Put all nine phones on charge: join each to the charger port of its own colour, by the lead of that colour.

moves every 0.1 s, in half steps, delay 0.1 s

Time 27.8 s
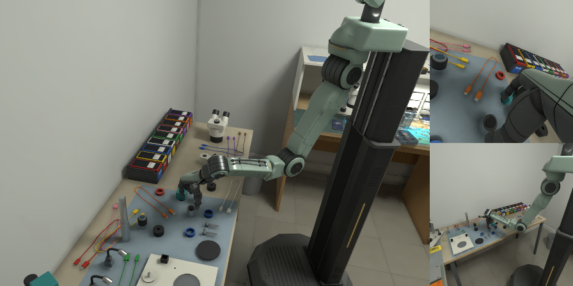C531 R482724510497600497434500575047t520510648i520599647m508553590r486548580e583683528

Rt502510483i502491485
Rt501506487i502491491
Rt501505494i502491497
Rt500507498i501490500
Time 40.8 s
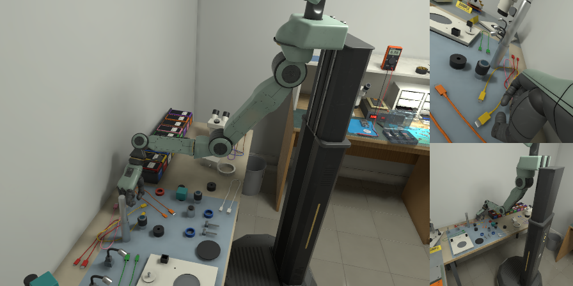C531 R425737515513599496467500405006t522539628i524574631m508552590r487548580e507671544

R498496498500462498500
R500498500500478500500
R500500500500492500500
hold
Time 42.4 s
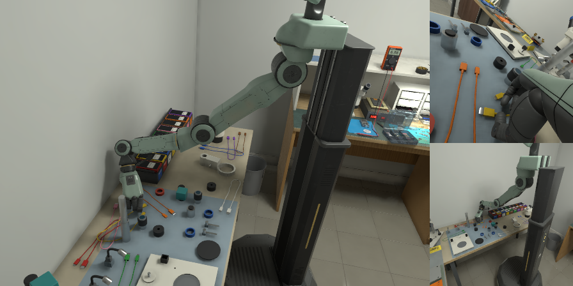C531 R427742512504600501532500405006t522539628i524574631m508552590r487548580e491656540

R500520498
R502514500
R502508500500500500500
R500504500
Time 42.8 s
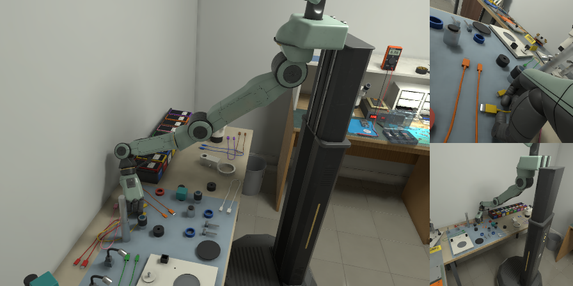C531 R428745512504600501532500405005t522539628i524574630m508552590r487548580e489654540

hold
hold
Ri500499500
Rt500504500i500496500
hold
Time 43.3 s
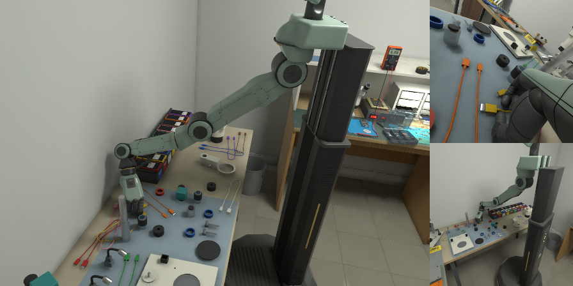C531 R428745512504600501532500405005t522539628i524574630m508552590r487548580e489653540

Ri500496501
Rt500503500i500496501
Rt500503500
Rt500503500i500495500
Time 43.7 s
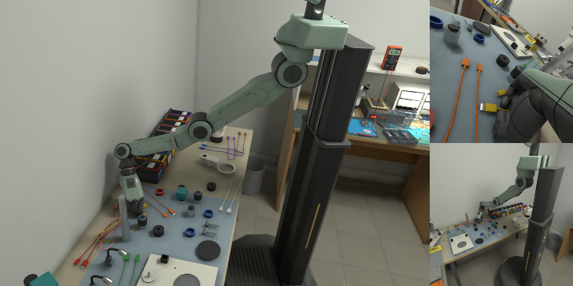C531 R428744512504600501532500405000t522543628i524569630m508552590r487548580e489653540

Rt500503500i500495500
Rt500504500
Rt500504500i500496500
Rt500499500i500495500
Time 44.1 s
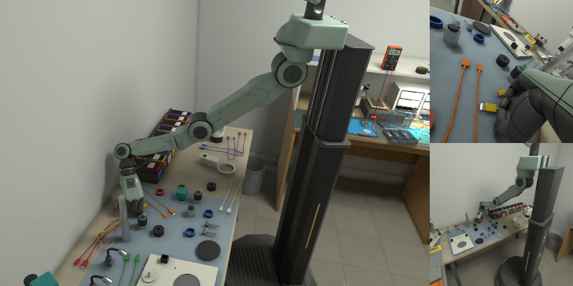C531 R428744512504600501532500405000t522547629i525565631m508552590r487548580e489653540

hold
Ri501495499
Rt500502499i500499499
Rt501505498i501498498m500500498r500500499
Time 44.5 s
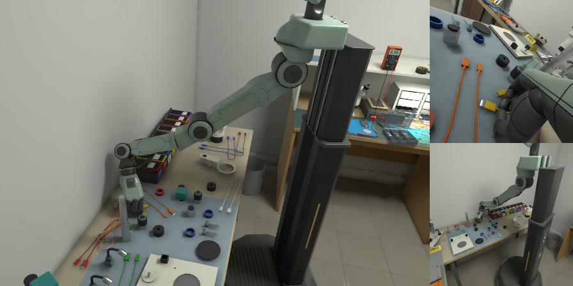C531 R427744512504600501532500405000t522545629i525562631m508552590r487548580e489653540

Ri501497498m500499496r500500497
R502502500r500500496
R502500500m500500496
Rm500500496r500500497
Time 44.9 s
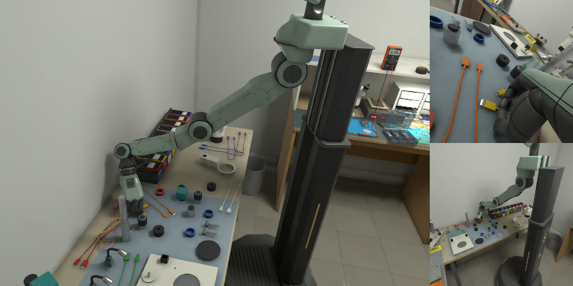C531 R428744512504600501532500405000t522546629i526563630m508551586r487548576e490654540

Rr500501497
Rm500500497r500501497
Rt500503499i500497499m500501498
R500500500m500501498r500501499
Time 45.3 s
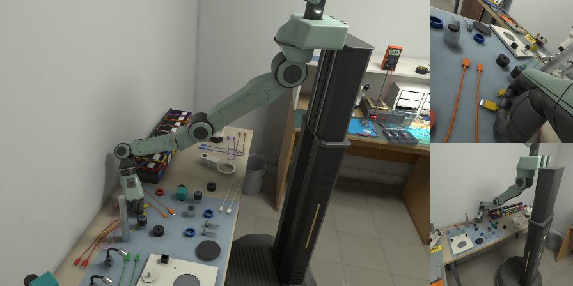C531 R428744512504600501532500405000t522546629i526563631m508552582r487549572e490654540

R498490500500506500500
R498478500500514500500
R500466498500522498500
R499458494501528496500t501504498i501497498r500500499
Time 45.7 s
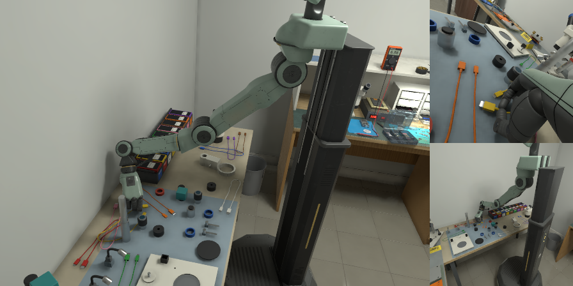C531 R427740512504600501523500403000t522546629i525563631m508553581r487550572e496661540

R498452491499532494500i501496498m500501499
R496448489498536489500
R494448489498536489500m500500499
R495450487498536489500
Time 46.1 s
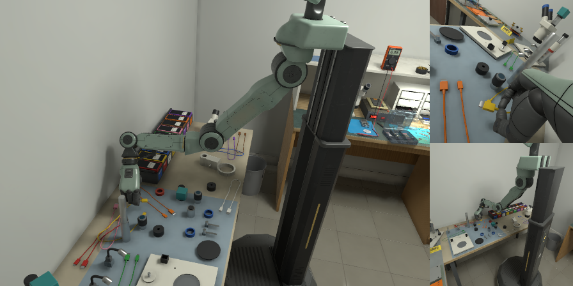C531 R427729509510599499497499400000t522546629i526563631m508553580r487550571e502667541

R495448485498536489500m500499501
R496444483498536489500r500500501
R494438480498534489500
R493436474496530489500
